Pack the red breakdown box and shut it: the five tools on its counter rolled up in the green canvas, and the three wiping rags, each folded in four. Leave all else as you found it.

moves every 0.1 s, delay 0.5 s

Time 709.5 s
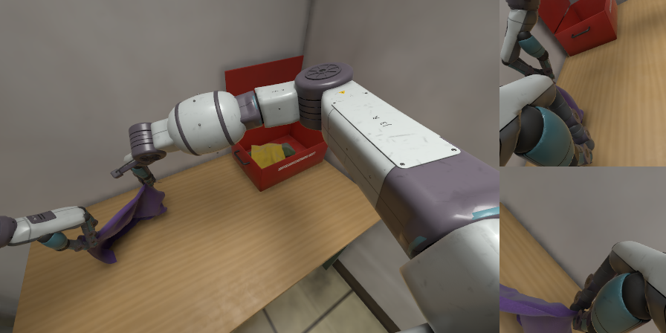C546 R409639362500600500423500564000t521550653i532564655m506555651e540553352 L389638306500600500448500415000t521451653i530438655m505441654e331548186 E488545

R523516493 L524516492
R523517493 L523517491
R523518493 L522518492
R522518494 L522518492
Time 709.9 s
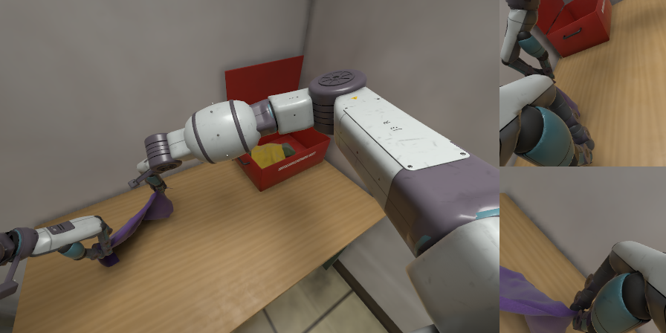C546 R418645358500600500423500564000t521550653i532564655m506555651e549557352 L398644303500600500448500415000t521451653i530438655m505441654e330550188 E488545

R521517494 L523518493
R521519493e517509498 L522519492
R521519493 L522519492
R520519494 L521520492e499508521
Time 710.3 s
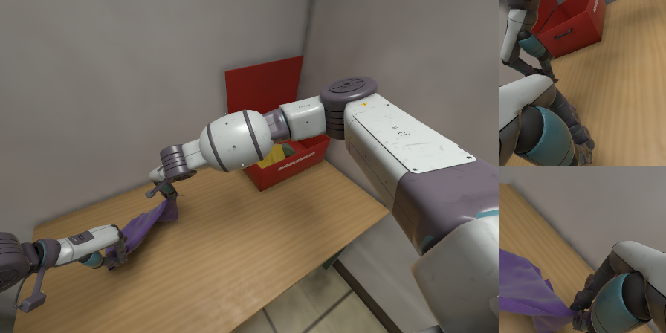C546 R427652356500600500423500564000t521550653i532564655m506555651e557561352 L406651300500600500448500415000t521451653i530438655m505441654e330552193 E488545

R520520494 L520520493e499509520
R520521494 L520520494500501500500
R519521494 L520522492
R519521494 L519522493
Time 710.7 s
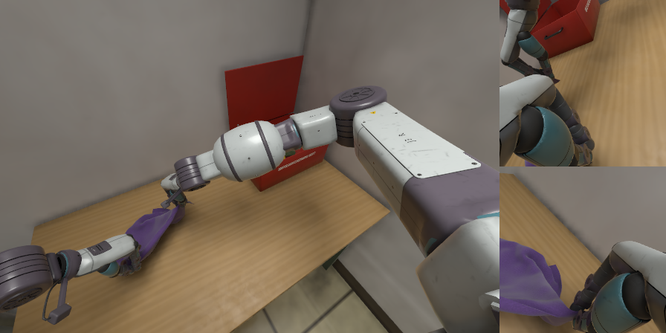C546 R435659352500600500423500564000t521550653i532564655m506555651e564565350 L415658297500600500448500415000t521451653i530438655m505441654e329555199 E488545

R518521494e514511495 L519522493
R518521494 L520521493
R518521494 L519521493
R518521494 L518521494
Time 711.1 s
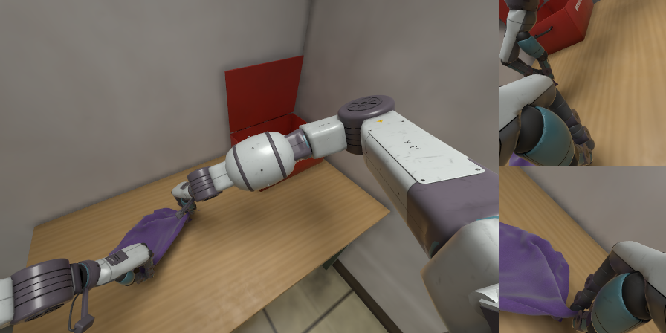C546 R443667350500600500423500564000t521550653i532564655m506555651e571570349 L423666294500600500447500415000t521451653i530438655m505441654e329559206 E488545

R515519495 L516518495
R511514497 L512514497
R505508498 L507508498
hold
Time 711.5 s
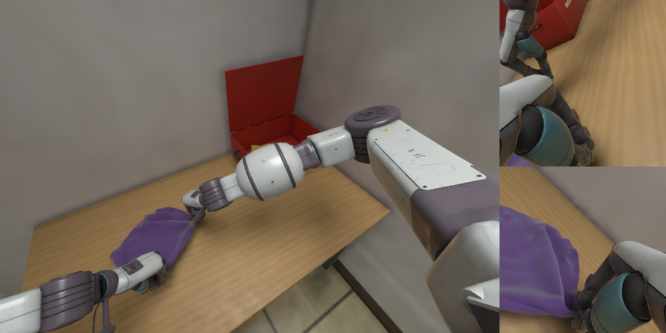C546 R450675347500600500423500564000t521550653i532564655m506555651e576575347 L430674292500600500447500415000t521451653i530438655m505441654e330566213 E488545

hold
hold
hold
hold
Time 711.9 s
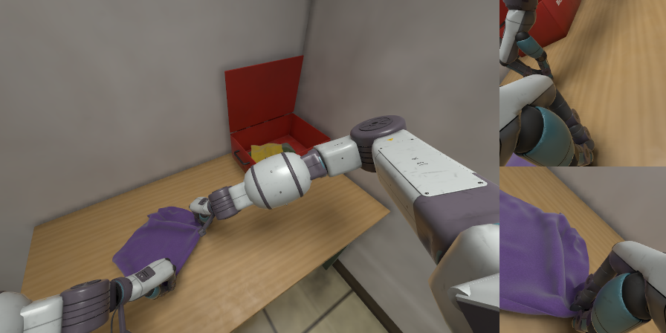C546 R455682345500600500423500564000t521550653i532564655m506555651e581581344 L435681290500600500447500415000t521451653i530438655m505441654e331572219 E488545

hold
R501502500m501497498 L500503500t504470487i499518492
R501504500t503523491i497483493m500500499e498499501 L500505500t503476491i499512495m502504497e500500505
R500505500t501509497i498498498m500508502e498500501 L500505500t502491496i501500499m501496499
R499504501t500502500i498500499m500509503 L500503500t501498500i502496501m501495501
Rt501497500i499504499m500510502 Lt501503500i500495499m500492501
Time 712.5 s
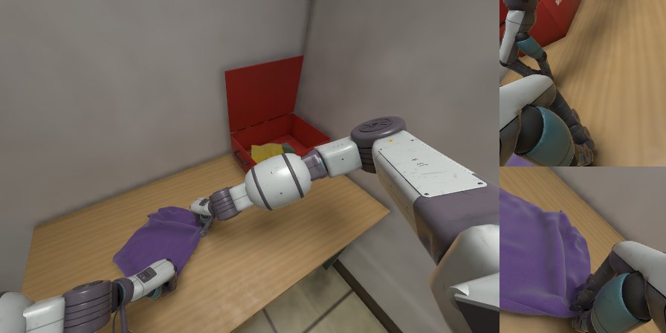C546 R456683345500600500423500564000t521550653i532564655m506555651e582581344 L436681290500600500447500415000t521451653i530438655m505441654e331573219 E488545

Rt501491500i499506498m500514502 L500501500t500508501i500491500m500490501
Rt501488500i499510498m500516501 Lt500512500i500487499m500486500
Rt500488500i500513499m500514501 Lt500513500i500488499m500489500
Rt500493500i500507500m500507500 L500500500t500508500i500494500
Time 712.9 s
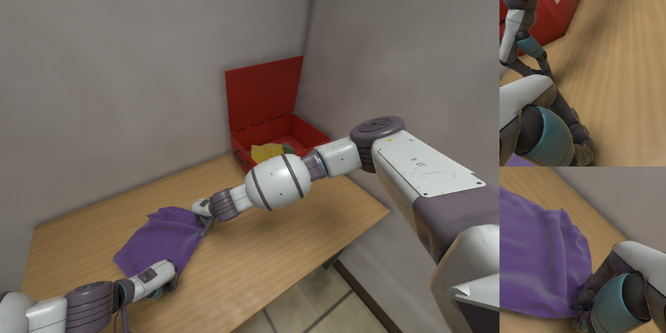C546 R456684345500600500423500564000t521550653i531566656m506557652e581581344 L436683290500600500447501415000t521449653i529436655m506439654e331573221 E488545

Ri500502501m500502500 Lt500503500i500499500
Ri500499501
Rt500497500i500501500m500502500 Lt500501500i500499500m500499500
Ri500503500m500503500 Lt500503500i500497500m500497500
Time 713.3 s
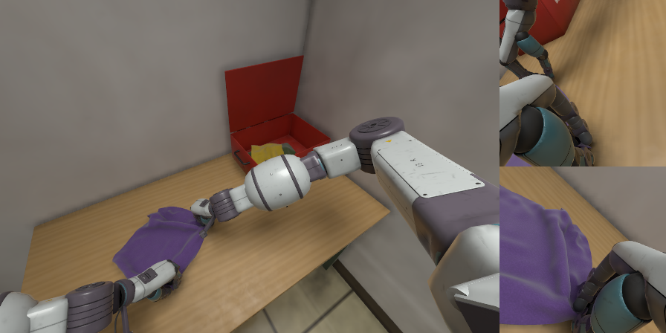C546 R456684345500600500423500564009t522543653i529573654m506573654e581582344 L436683290500600500447500415009t521456653i530426655m506427655e332574221 E488545

R500499500i500502500m500502500 L500499500t500501500i500499500m500499500
R500497500t500496500i500504500m500504500 L500497500t500504500i500496500m500496500
R500495500t500498500i500502500m500502500 L500495500t500502500i500499500m500499500
R500492500t500495500i500505500m500505500 L500491500t500505500i500496500m500495500
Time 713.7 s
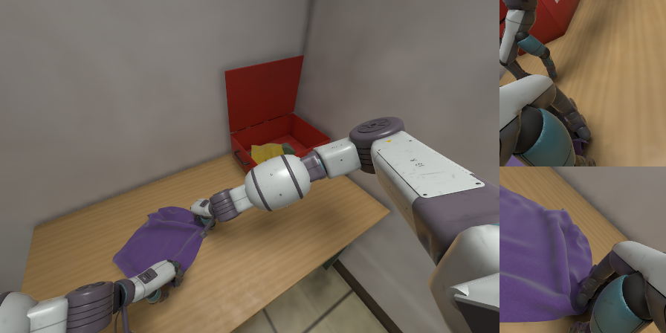C546 R456684345500600500423500564023t522536653i529580654m506580654e581582344 L436683290500600500447500415023t521464653i530420654m506420655e332574221 E488545

R501488500t500498500i500502500m500502500 L500488500t500501500i500499500m500499500
R502482501t500495500i500504500m500505500 L500482500t500504500i500496500m500496500
R505477500t500498500i500501500m500502500e507482503 L499478500t500501500i500499500m500499500
R508472500t500495500i500505500m500504500e510477503 L496472499t501504500i500496500m500496500
